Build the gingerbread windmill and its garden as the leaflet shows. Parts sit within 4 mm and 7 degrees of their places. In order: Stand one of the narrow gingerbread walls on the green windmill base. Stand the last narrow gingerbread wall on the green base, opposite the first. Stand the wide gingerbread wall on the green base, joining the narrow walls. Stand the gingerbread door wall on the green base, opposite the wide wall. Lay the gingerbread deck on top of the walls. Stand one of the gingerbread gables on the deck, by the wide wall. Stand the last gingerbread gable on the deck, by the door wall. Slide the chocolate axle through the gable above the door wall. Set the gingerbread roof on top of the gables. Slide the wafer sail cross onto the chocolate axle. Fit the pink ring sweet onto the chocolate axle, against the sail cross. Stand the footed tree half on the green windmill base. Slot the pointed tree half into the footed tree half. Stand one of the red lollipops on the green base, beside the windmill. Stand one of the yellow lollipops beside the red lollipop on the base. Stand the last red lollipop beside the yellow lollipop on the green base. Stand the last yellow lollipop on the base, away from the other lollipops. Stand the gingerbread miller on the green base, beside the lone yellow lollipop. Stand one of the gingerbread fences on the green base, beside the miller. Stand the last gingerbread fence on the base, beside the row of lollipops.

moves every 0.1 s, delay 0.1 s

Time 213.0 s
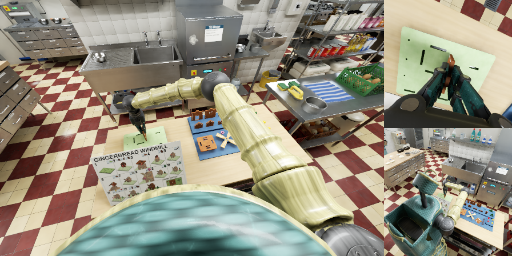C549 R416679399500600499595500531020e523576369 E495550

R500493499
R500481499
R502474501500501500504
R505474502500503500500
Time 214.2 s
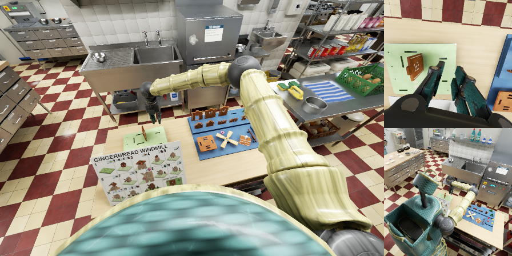C549 R444664409500600499600500499026e550563372 E495550

R548498518500516500500
R548499517500515500500
R548500518500515500500
R548500518500515500500
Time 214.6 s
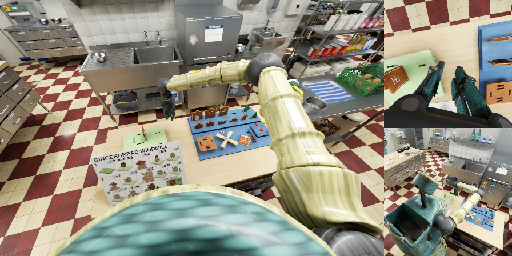C549 R466663417500600499597500475026e567561371 E495550

R548500518500515500500
R548500518500516499500
R548500518499516499500
R548499518500515500500
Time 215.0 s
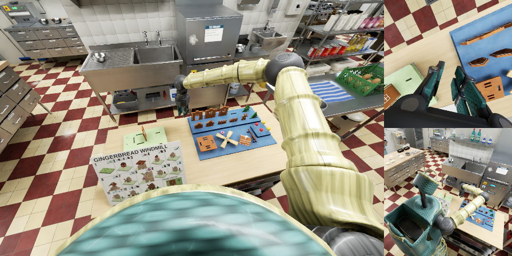C549 R487664425499600499588500453026e582559369 E495550

R548500518500515500500
R548500518500515500500
R548501518500515499500
R548501518500515499500
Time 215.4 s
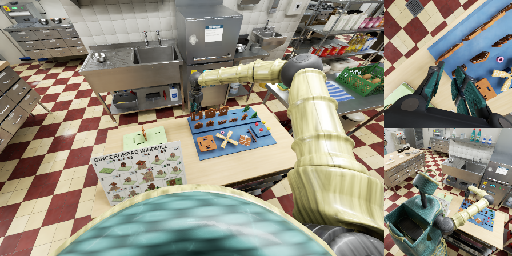C549 R509664433499600499575500434026e595559365 E495550

R547501518500515500500
R547501517500515500500
R548501518500516499500
R547501518500516499500
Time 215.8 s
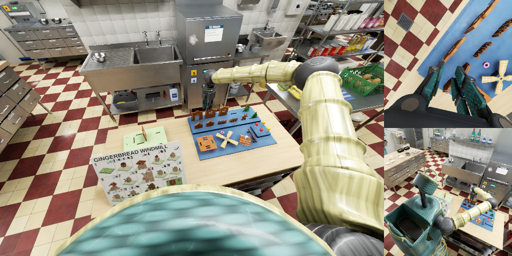C549 R530664441499600499557500418026e606560361 E495550

R546502518501515500500
R545503517501514500500
R541504515500513500500
R533505512500511499500
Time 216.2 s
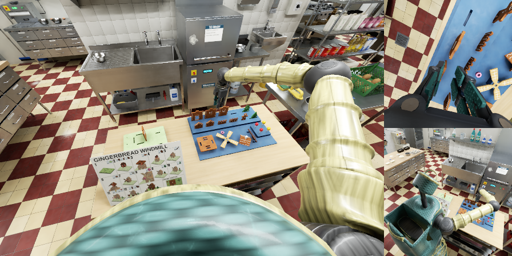C549 R551665449499600499536500407026e613562358 E495550

R524504509500508499500
R516502505500505500500
R509501502501503500500
hold
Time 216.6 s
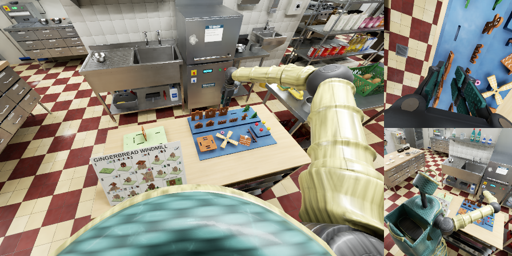C549 R563667453499600499524499403026e616564357 E495550

R500500500
hold
hold
hold
